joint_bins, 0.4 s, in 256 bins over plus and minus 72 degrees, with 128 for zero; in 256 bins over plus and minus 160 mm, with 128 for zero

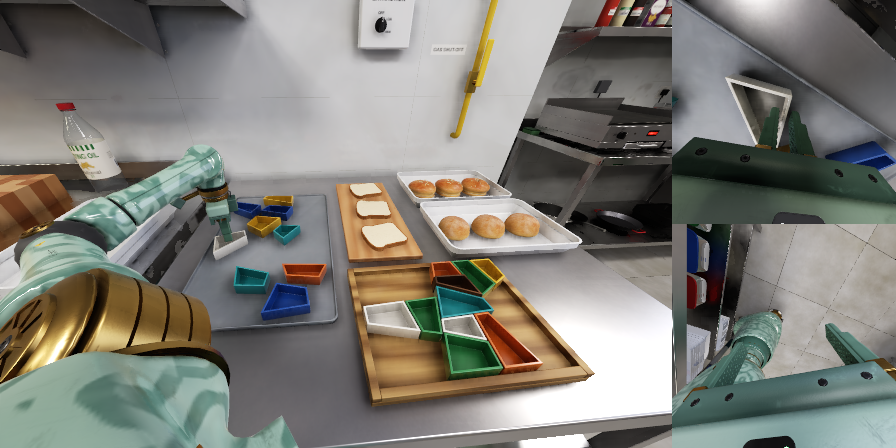R joints 170 72 -129 128 -104 125 -172, 348 -329 1088, 0 0 -100, -1 -100 0, 110. L joints 134 112 -111 87 120 -123 2, 269 683 902, 0 0 -100, 29 96 0, 15. Torso joints 251. Base. Head 50 34. Camera 160 68 1304, 53 64 -56, 77 -64 0

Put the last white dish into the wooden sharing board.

128 128 128 128 128 128 128 255 128 128 128 128 128 128 128 1 128 128 128 128 128 128
